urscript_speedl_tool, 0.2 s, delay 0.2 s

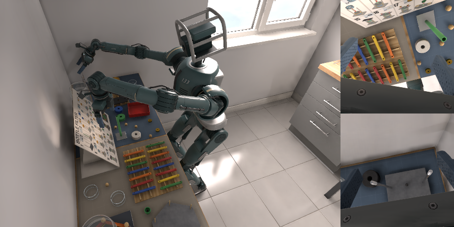R -622 784 1276, -66 71 -24, -35 -1 94, 110. L -292 709 720, 0 100 0, 19 0 98, 110. Base. Camera 979, 1 69 72, 100 -2 0

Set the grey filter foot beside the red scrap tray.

speedl(in_tool([-0.064, -0.001, 0.066, 0.00, 0.00, 0.00]), a=5) # right
rq_move(0) # right
speedl(in_tool([0.000, 0.000, 0.000, 0.00, 0.00, 0.00]), a=5) # left
rq_move(0) # left
set_base([0.000, 0.000, 0.00])
